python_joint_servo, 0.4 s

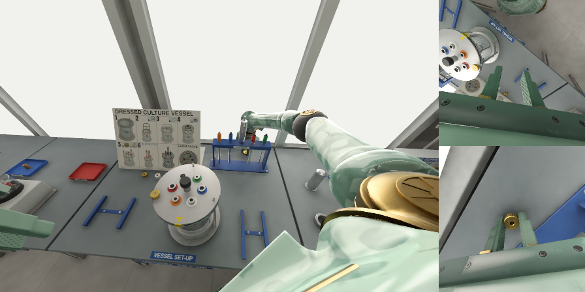R joints 78 48 -102 48 119 -75 -83, 534 -492 842, 0 0 -100, -98 -22 0, 24. L joints 130 52 -105 127 -87 89 -150, 350 153 1162, -1 -25 -97, 26 93 -24, 34. Torso joints 366. Base. Head -34 42. Camera 126 -47 1410, 62 -41 -67, -55 -83 0
right.servo_j([1.369, 0.846, -1.776, 0.836, 2.079, -1.314, -1.443])
right.gripper.move(0.024)
left.servo_j([2.271, 0.912, -1.826, 2.220, -1.515, 1.549, -2.620])
left.gripper.move(0.034)
torso.move(0.366)
base.move(0.000, 0.000, 0.000)
head.move(-0.588, 0.727)

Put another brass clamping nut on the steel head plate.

right.servo_j([1.548, 0.961, -1.786, 1.038, 2.107, -1.501, -1.285])
right.gripper.move(0.000)
left.servo_j([2.270, 0.913, -1.827, 2.219, -1.515, 1.548, -2.620])
